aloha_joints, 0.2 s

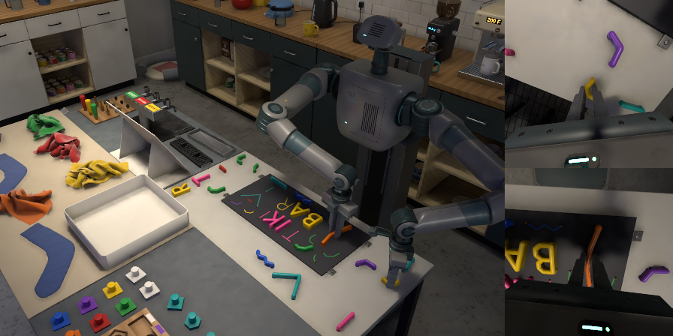R joints 91 -10 -109 93 -89 73 -73, 454 175 24, 0 -4 -100, 8 100 -4, 17. L joints 73 73 -88 113 -101 79 -15, 494 447 16, 0 0 -100, -83 -55 0, 16. Torso joints 639. Base. Camera 1480 905 1171, -54 -62 -57, -75 66 -1
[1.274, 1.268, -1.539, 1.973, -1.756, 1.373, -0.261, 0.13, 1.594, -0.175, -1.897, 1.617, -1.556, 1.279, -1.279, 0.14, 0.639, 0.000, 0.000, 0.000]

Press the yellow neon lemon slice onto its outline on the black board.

[1.293, 1.275, -1.526, 1.987, -1.739, 1.401, -0.259, 0.00, 1.617, -0.166, -1.878, 1.632, -1.538, 1.293, -1.277, 0.20, 0.639, 0.000, 0.000, 0.000]
